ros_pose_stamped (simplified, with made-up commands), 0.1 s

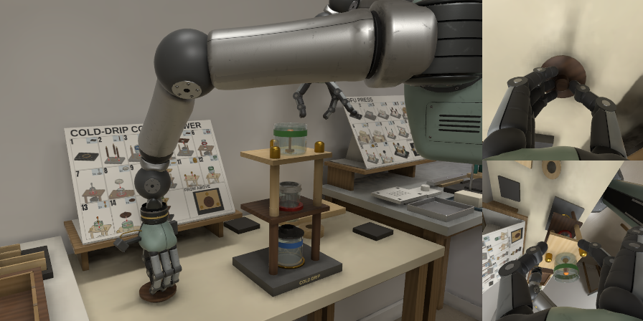R 416 -116 397, -1 21 -98, -100 -6 -1, 49, tips 0 -34 145, 23 99 132, 0 32 147, -23 101 130. L 592 310 33, 0 0 -100, 98 -21 0, 20, tips 0 19 145, 23 -16 146, 0 -19 147, -23 -15 147. Base. Camera -13 815 466, 58 -79 -20, -81 -59 -1
right_pose: {position: {x: 0.4162, y: -0.1158, z: 0.3967}, orientation: {x: -0.726, y: 0.680, z: 0.076, w: 0.076}}
right_gripper: {position: 0.0486}
right_thumb: {thumb_x: 0.0000, thumb_y: -0.0340, thumb_z: 0.1448}
right_index: {index_x: 0.0230, index_y: 0.0994, index_z: 0.1320}
right_middle: {middle_x: 0.0000, middle_y: 0.0324, middle_z: 0.1466}
right_ring: {ring_x: -0.0230, ring_y: 0.1015, ring_z: 0.1300}
left_pose: {position: {x: 0.5917, y: 0.3101, z: 0.0332}, orientation: {x: -0.778, y: -0.628, z: 0.000, w: 0.000}}
left_gripper: {position: 0.0199}
left_thumb: {thumb_x: 0.0000, thumb_y: 0.0187, thumb_z: 0.1453}
left_index: {index_x: 0.0230, index_y: -0.0159, index_z: 0.1465}
left_middle: {middle_x: 0.0000, middle_y: -0.0189, middle_z: 0.1472}
left_ring: {ring_x: -0.0230, ring_y: -0.0153, ring_z: 0.1467}
base: {forward: 0.0000, left: 0.0000, turn_left: 0.000}

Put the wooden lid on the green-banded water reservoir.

right_pose: {position: {x: 0.4206, y: -0.1695, z: 0.3932}, orientation: {x: -0.713, y: 0.686, z: 0.101, w: 0.100}}
right_gripper: {position: 0.0497}
right_thumb: {thumb_x: 0.0000, thumb_y: -0.0347, thumb_z: 0.1448}
right_index: {index_x: 0.0230, index_y: 0.1014, index_z: 0.1300}
right_middle: {middle_x: 0.0000, middle_y: 0.0328, middle_z: 0.1466}
right_ring: {ring_x: -0.0230, ring_y: 0.1019, ring_z: 0.1296}
left_pose: {position: {x: 0.5914, y: 0.3103, z: 0.0332}, orientation: {x: -0.778, y: -0.628, z: 0.000, w: 0.001}}
left_gripper: {position: 0.0047}
left_thumb: {thumb_x: 0.0000, thumb_y: 0.0127, thumb_z: 0.1423}
left_index: {index_x: 0.0230, index_y: -0.0159, index_z: 0.1455}
left_middle: {middle_x: 0.0000, middle_y: -0.0159, middle_z: 0.1452}
left_ring: {ring_x: -0.0230, ring_y: -0.0143, ring_z: 0.1457}
base: {forward: 0.0000, left: -0.0001, turn_left: 0.000}
